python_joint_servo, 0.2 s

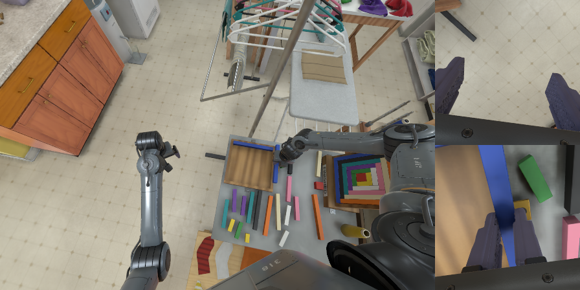R joints 40 64 -94 89 -39 -19 -38, 302 -426 961, 0 0 -100, -58 -82 0, 18. L joints 16 -5 -18 87 3 -104 16, 502 99 1129, 0 0 -100, 0 100 0, 94. Torso joints 757. Base. Camera 211 -23 1864, 33 -15 -93, -41 -91 0
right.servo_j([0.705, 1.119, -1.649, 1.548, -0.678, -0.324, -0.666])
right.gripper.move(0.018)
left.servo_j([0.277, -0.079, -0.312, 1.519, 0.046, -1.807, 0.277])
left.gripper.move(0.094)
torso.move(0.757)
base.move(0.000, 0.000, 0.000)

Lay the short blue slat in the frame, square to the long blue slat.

right.servo_j([0.735, 0.985, -1.612, 1.531, -0.778, -0.395, -0.566])
right.gripper.move(0.000)
left.servo_j([0.277, -0.080, -0.311, 1.519, 0.046, -1.807, 0.276])
